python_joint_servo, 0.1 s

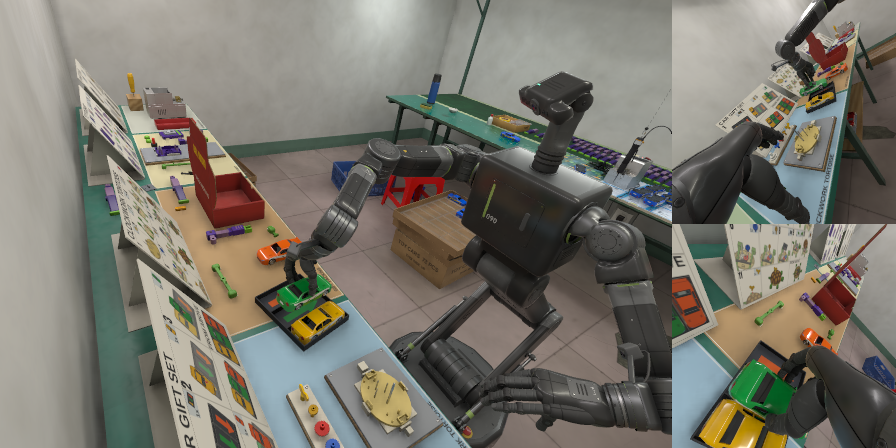R joints 101 10 -107 53 80 -94 119, 634 -140 103, -2 16 -99, 22 -96 -16, 50, tips 15 8 124, 23 73 126, 7 73 125, -10 43 56, -22 42 51. L joints 23 46 16 106 90 -84 -35, 460 334 161, 23 -29 -93, -60 71 -37, 96, tips 15 12 123, 21 -106 124, 4 -106 125, -13 -107 122, -28 -104 102. Torso joints 246. Base. Camera 963 428 720, -49 -68 -54, -85 51 12
right.servo_j([1.764, 0.167, -1.864, 0.918, 1.395, -1.641, 2.081])
right.gripper.move(0.050)
right.move_thumb(0.015, 0.008, 0.124)
right.move_index(0.023, 0.073, 0.126)
right.move_middle(0.007, 0.073, 0.125)
right.move_ring(-0.010, 0.043, 0.056)
right.move_little(-0.022, 0.042, 0.051)
left.servo_j([0.401, 0.809, 0.271, 1.848, 1.563, -1.472, -0.606])
left.gripper.move(0.096)
left.move_thumb(0.015, 0.012, 0.123)
left.move_index(0.021, -0.106, 0.124)
left.move_middle(0.004, -0.106, 0.125)
left.move_ring(-0.013, -0.107, 0.122)
left.move_little(-0.028, -0.104, 0.102)
torso.move(0.246)
base.move(0.000, 0.000, 0.000)

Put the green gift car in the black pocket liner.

right.servo_j([1.735, 0.163, -1.912, 0.961, 1.320, -1.624, 2.167])
right.gripper.move(0.035)
right.move_thumb(0.018, 0.032, 0.121)
right.move_index(0.022, 0.062, 0.123)
right.move_middle(0.006, 0.062, 0.121)
